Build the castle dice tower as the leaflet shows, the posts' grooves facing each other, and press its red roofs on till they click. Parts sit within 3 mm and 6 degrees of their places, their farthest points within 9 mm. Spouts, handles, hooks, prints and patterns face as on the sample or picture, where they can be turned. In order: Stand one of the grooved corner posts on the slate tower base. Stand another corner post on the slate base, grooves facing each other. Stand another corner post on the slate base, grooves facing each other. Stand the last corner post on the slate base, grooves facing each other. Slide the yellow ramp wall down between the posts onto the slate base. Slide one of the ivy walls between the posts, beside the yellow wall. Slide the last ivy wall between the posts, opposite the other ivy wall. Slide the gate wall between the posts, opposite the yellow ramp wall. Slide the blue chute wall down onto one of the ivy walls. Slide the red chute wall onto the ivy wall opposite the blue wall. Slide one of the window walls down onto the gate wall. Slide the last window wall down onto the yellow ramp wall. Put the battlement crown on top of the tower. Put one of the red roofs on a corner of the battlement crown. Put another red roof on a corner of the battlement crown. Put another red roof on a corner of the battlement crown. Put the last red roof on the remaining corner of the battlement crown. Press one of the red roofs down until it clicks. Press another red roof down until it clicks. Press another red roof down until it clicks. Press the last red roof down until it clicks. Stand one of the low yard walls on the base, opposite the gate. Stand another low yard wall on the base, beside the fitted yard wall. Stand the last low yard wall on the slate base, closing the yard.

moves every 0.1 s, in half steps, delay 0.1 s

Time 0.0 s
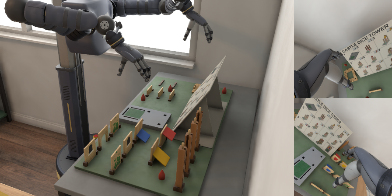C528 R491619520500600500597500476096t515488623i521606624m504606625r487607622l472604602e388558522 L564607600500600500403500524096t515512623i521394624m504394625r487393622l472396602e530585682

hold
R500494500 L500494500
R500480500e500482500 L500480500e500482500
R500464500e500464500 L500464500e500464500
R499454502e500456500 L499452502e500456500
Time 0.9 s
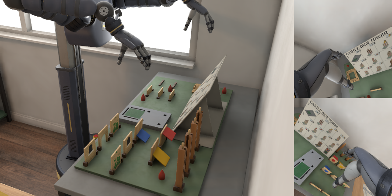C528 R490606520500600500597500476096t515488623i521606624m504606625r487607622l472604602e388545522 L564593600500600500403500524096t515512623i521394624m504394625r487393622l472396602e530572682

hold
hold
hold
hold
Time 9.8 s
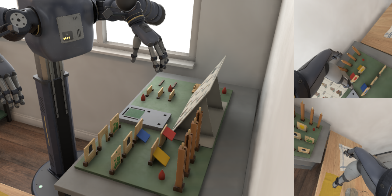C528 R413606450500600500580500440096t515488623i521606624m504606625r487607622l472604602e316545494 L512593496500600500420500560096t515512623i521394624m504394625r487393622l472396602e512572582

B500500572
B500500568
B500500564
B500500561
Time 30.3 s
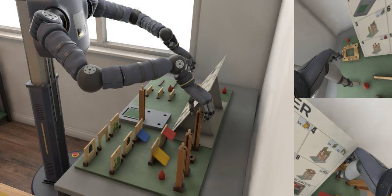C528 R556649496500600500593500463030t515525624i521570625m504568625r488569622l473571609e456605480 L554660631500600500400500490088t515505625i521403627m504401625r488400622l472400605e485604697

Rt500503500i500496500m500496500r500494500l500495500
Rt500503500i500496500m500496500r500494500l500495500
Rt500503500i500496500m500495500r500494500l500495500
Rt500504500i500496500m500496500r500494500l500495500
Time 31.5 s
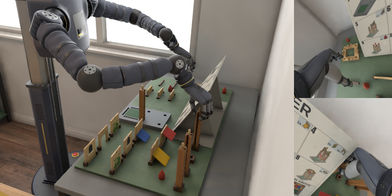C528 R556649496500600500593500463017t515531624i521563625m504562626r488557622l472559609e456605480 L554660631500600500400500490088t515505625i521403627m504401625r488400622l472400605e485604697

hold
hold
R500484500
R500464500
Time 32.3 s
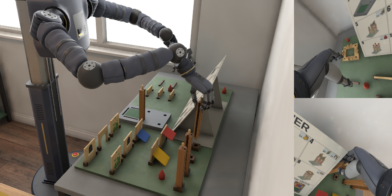C528 R556632496500600500593500463017t515531624i521563625m504562626r488557622l472558609e458599478 L554660631500600500400500490088t515505625i521403627m504401625r488400622l472400605e485604697

R500426500
R500426500
R500426500
R500426500
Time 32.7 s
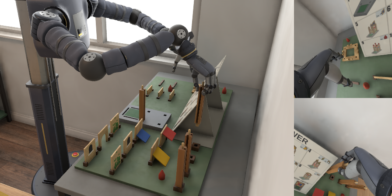C528 R556618496500600500593500463017t515531624i521563625m504562626r488557622l472558609e460592478 L554660631500600500400500490088t515505625i521403627m504401625r488400622l472400605e485604697

R500426500m500493497
R500428500
R500428500
R499426502
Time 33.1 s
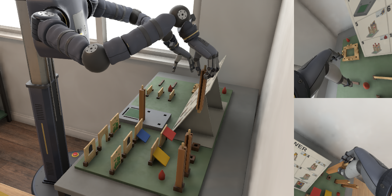C528 R556601496500600500593500463017t515531624i521563625m504562626r488557622l472558609e463585480 L554660631500600500400500490088t515505625i521403627m504401625r488400622l472400605e485604697

R499426502
R497428503e512458508
R489442513e504468506
R478462528e498482499
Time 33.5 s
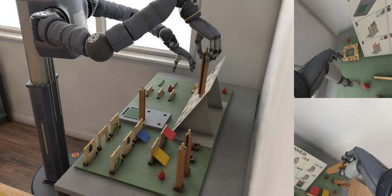C528 R555586498500600500593500463017t515531624i521563625m504562626r488557622l472558609e465576482 L554660631500600500400500490088t515505625i521403627m504401625r488400622l472400605e485604696

R465504547
R456538561
R452560566500500500500
R449564567
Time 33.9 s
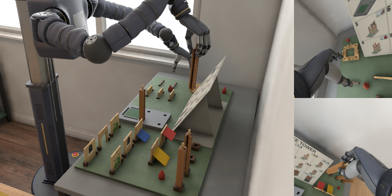C528 R546592510501600499593499463017t515531624i521563625m504562626r488557622l472558609e463581479 L554660631500600500400500490088t515505625i521403627m504401625r488400622l472400605e485604697

R449566567
R451564568
R451562570
R449564569
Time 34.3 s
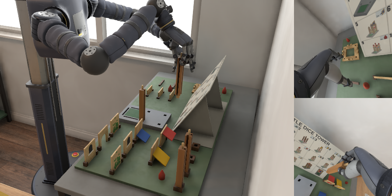C528 R533608527501600500593499463017t515531624i521563625m504562626r488557622l472558609e461590479 L554660631500600500400500490088t515505625i521403627m504401625r488400622l472400605e485604697

R449564567e501532509
R451562568500500500500t500515496m501493497e504530512
R451562568
R451564568
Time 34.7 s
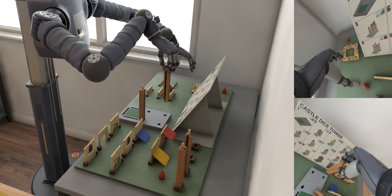C528 R521623542501600499593499463017t515530624i521562625m505562625r488557622l472558609e462598482 L554660631500600500400500490088t515505625i521403627m504401625r488400622l472400605e485604697

R449564567
R451562568
R456556561
R461550552
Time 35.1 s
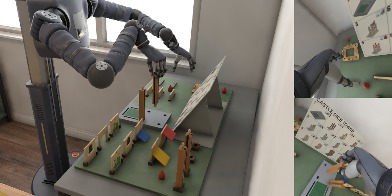C528 R511636556501600500593499463017t515530624i521562625m505562625r488557622l472558609e464607489 L554660631500600500400500490088t515505625i521403627m504401625r488400622l472400605e485604697

R470536538
R481522525
R492512512
hold
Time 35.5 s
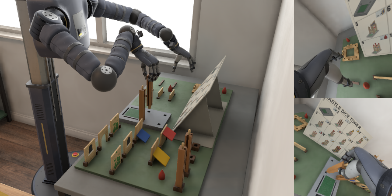C528 R507641561501600500593499463017t515530624i521562625m505562625r488557622l472558609e465612494 L554660631500600500400500490088t515505625i521403627m504401625r488400622l472400605e485604697

hold
hold
R500498500
Rt502516495i499491497
hold
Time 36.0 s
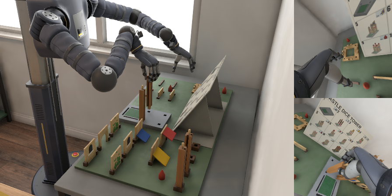C528 R507640560501600500593499463017t515530624i521562625m505562625r488557622l472558609e465612494 L554660631500600500400500490088t515505625i521403627m504401625r488400622l472400605e485604697

hold
R500506500500498500500
R500514500e498498495
R500516500499498502500
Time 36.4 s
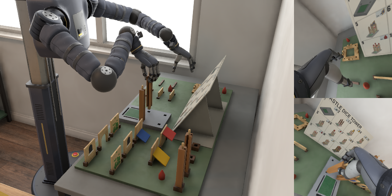C528 R507642560500600499593499464017t515530624i521562625m505562625r488557622l472558609e465612493 L554660631500600500400500490088t515505625i521403627m504401625r488400622l472400605e485604697

R500514500
R500510500
hold
R500504500
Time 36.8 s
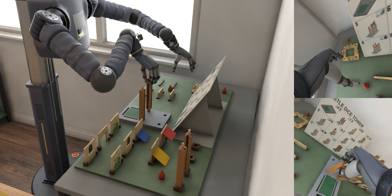C528 R508644560500600499593500464017t515530624i521562625m505562625r488557622l472558609e465612493 L554660631500600500400500490088t515505625i521403627m504401625r488400622l472400605e485604697

hold
R498504499
R498506499
R500508500
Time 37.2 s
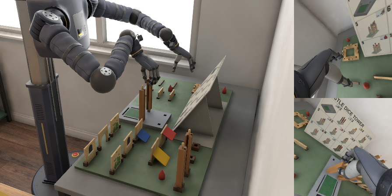C528 R507645560500600499593500464017t515530624i521562625m505562625r488557622l472558609e464613493 L554660631500600500400500490088t515505625i521403627m504401625r488400622l472400605e485604697

R500508500
hold
hold
hold
R498512499500498500500t501518494i500490496
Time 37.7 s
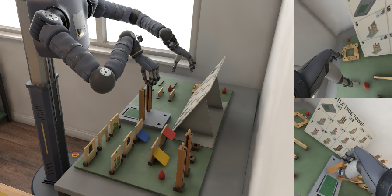C528 R508646561500600499593500464017t515530624i521562625m505562625r488557622l472558609e464613493 L554660631500600500400500490088t515505625i521403627m504401625r488400622l472400605e485604697

R498518499i500490497m500493497
R498520499500498500500
R500520500
R500520500
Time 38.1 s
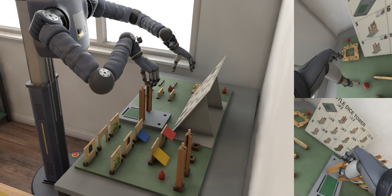C528 R507648561501600499594499466017t515531624i521563625m505562625r488557622l472558609e463614492 L554660631500600500400500490088t515505625i521403627m504401625r488400622l472400605e485604697

R500518500
R498514499
hold
hold
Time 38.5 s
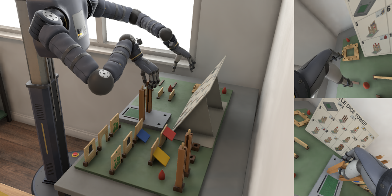C528 R507649561501600499594499466017t515531624i521563625m505562625r488557622l472558609e463615492 L554660631500600500400500490088t515505625i521403627m504401625r488400622l472400605e485604697

hold
L502500501
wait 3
R498506499
R498502499500498500500t501514496i499492497m500495498
R500502500t500505499i500497499m500498499
R500502500t500499500i500501500m500501500r500501500l500501500
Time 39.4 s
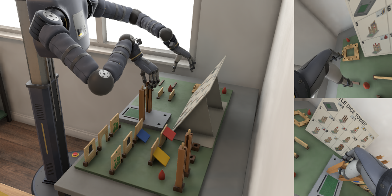C528 R507649560501600499594499466018t515530624i521563625m504562625r488557622l472558609e462615492 L554660631500600500400500490088t515505625i521403627m504401625r488400622l472400605e485604697

Rt500498500i500502500m500502500r500503500l500503500
Rt500497500i500503500m500503500r500504500l500504500
Rt500496500i500504500m500504500r500505500l500505500
Rt500494500i500506500m500506500r500512500l500509500
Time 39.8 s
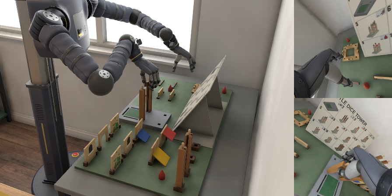C528 R507650561501600499594499466025t515527624i521566625m504566625r488561622l472562609e462615492 L554660631500600500400500490088t515505625i521403627m504401625r488400622l472400605e485604697

Rm500505500r500509500l500510500
Rr500508500l500509500
Rr500503500
hold
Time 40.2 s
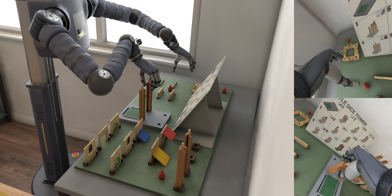C528 R507650561501600499594499466034t515522624i521571625m504571625r487572622l472574609e462615492 L554660631500600500400500490088t515505625i521403627m504401625r488400622l472400605e485604697

hold
hold
R500484500m500501500
R500466500
R500448500
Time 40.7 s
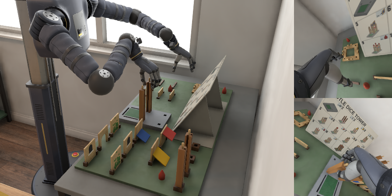C528 R507646560501600500594499466034t515522624i521571625m504571625r487572622l472574609e463613492 L554660631500600500400500490088t515505625i521403627m504401625r488400622l472400605e485604697

R499438496e521454495
R505440479e514430473
R513450456500502500500e497422454
R522470429e470446441
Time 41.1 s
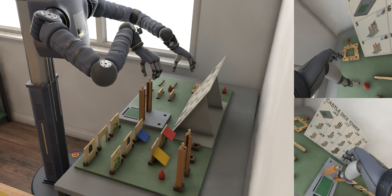C528 R510632554501600499594499466035t515522624i521571625m504572625r487572622l472574609e466600487 L554660631500600499400500490088t515505625i521403627m504401625r488400622l472400605e485604697

R527488410e446474435
R529498402e437486438
R531502403e437486444
R531502403500502500500e440494454
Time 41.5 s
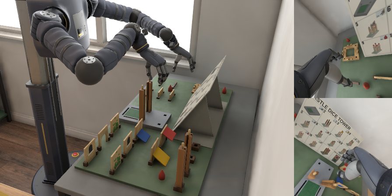C528 R516632535501600500594499466035t515522624i521571625m504572625r487572622l472574609e453596473 L554660631500600500400500490088t515505625i521403627m504401625r488400622l472400605e485604697

R531502403e443498462
R529502402
R529502402
R529502402500502500500
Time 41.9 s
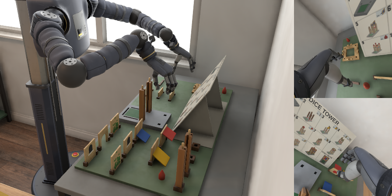C528 R524633511500600500594500465035t515522624i521571625m504572625r487572622l472574609e441594466 L554660631500600500400500490088t515505625i521403627m504401625r488400622l472400605e485604697

R529502402
R531502403
R531502405
R531502403500502500500
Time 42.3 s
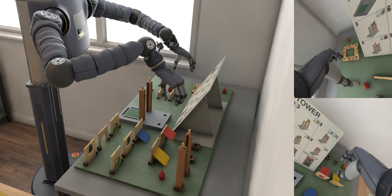C528 R531633489500600500593500464035t515522624i521571625m504572625r487572622l472574609e435593463 L554660631500600499400500490088t515505625i521403627m504401625r488400622l472400605e485604697

R531502403e493490496
R529502404e499490497
R528502406e502496501
R527508414499502497500e511500504
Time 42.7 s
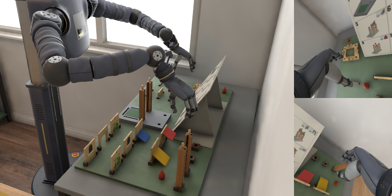C528 R537634470500600500593501464035t515522624i521571625m504572625r487572622l472574609e435591462 L554660631500600500400500490088t515505625i521403627m504401625r488400622l472400605e485604697

R523514427
R514520454
R507520479500500500500
R502512494
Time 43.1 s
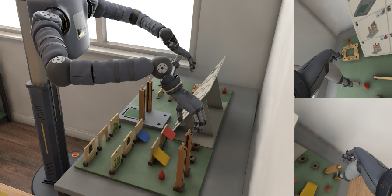C528 R541638459500600500593500463035t515522624i521571625m504572625r487572622l472574609e438592463 L554660631500600500400500490088t515505625i521403627m504401625r488400622l472400605e485604697

hold
hold
hold
hold
R500514500
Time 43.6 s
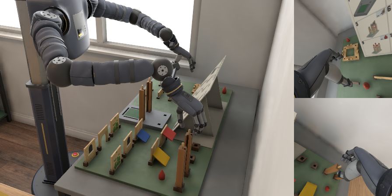C528 R541638459500600500593500463035t515522624i521571625m504572625r487572622l472574609e437592464 L554660631500600500400500490088t515505625i521403627m504401625r488400622l472400605e485604697

R500528500500502500500
R500536500
R500540500
R500536500
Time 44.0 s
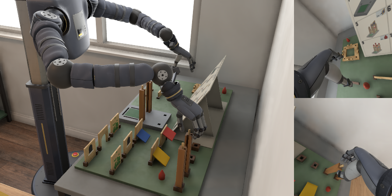C528 R541645459500600500593500462035t515522624i521571625m504572625r487572622l472574609e438595464 L554660631500600500400500490088t515505625i521403627m504401625r488400622l472400605e485604697

R499528502
R499514502
R500504500
hold
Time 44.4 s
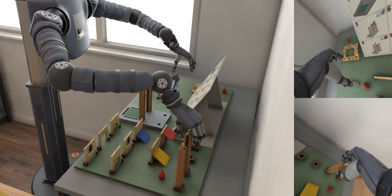C528 R541649459500600500593500462035t515522624i521571625m504572625r487572622l472574609e438596464 L554660631500600500400500490088t515505625i521403627m504401625r488400622l472400605e485604697

Rt500504500i500497500m500496500r500495500l500496500
Ri500496500r500494500l500495500
Rt500504500i500496500m500495500r500494500l500495500
Rt500504500i500496500m500495500r500494500l501495500
